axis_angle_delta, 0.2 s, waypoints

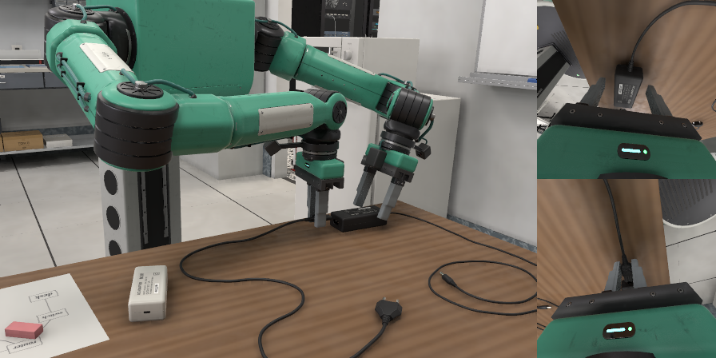R 466 11 30, 0 1 -100, -90 43 0, 19. L 512 132 36, -14 -32 -94, 92 -40 0, 76. Base. Camera 1011 -714 360, -65 71 -27, 73 68 2

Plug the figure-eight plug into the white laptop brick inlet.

right position: -0.2 0.4 4.6; rotation: 0.00 0.00 -1.00 17.1; gripper: 0.0
left position: 0.7 0.8 5.2; rotation: -0.01 0.00 -1.00 8.7
base: 0.0 0.0 0.0
